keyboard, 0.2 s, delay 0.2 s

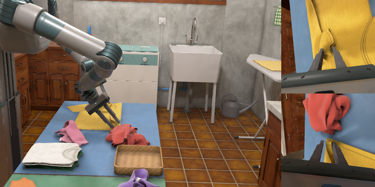R -114 661 1580, 64 77 0, -77 64 0, 34. L -199 661 1905, 46 80 -38, -87 50 1, 34. Base. Camera 1476, 1 30 95, 100 -3 0

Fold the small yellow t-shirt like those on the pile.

R> a17 r3 w1 L> a17 r4
